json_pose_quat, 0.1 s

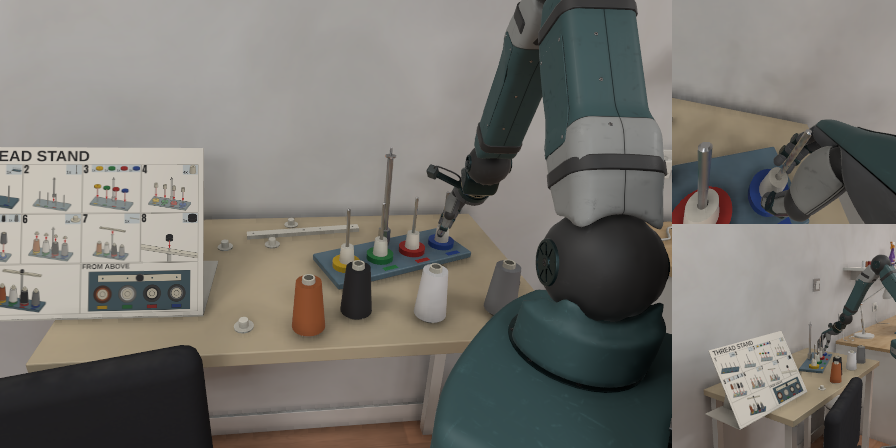R 402 -407 845, 30 8 -95, 25 -97 0, 34, tips 15 22 125, 24 71 126, 7 71 125. Base. Camera 22 497 1309, 54 -72 -44, -79 -61 3
{"arm": {"position": [0.402, -0.407, 0.845], "rotation": [0.021, -0.980, -0.126, -0.155], "gripper": 0.034, "thumb": [0.015, 0.022, 0.125], "index": [0.024, 0.071, 0.126], "middle": [0.007, 0.071, 0.125]}, "base": [0.000, 0.000, 0.000]}

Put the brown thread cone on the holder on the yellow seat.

{"arm": {"position": [0.402, -0.407, 0.860], "rotation": [0.020, -0.980, -0.125, -0.154]}}
